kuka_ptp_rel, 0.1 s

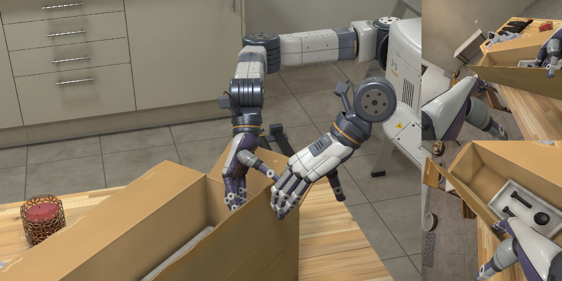R joints 90 5 -82 78 -91 61 -66, 542 218 366, -34 81 -49, 72 -11 -69, 96, tips 15 -12 123, 21 105 124, 4 107 125, -13 107 122, -28 104 102. L joints 67 72 -29 112 76 -98 30, 491 387 460, 0 0 -100, -100 0 0, 96, tips 15 12 123, 21 -106 124, 4 -106 125, -13 -107 122, -28 -104 102. Torso joints 720. Camera 832 1361 1183, -15 -85 -50, -98 20 -5

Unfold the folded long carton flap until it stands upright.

R: PTP_REL {A1 1.10, A2 1.02, A3 0.26, A4 -0.49, A5 0.81, A6 1.83, A7 -2.76}
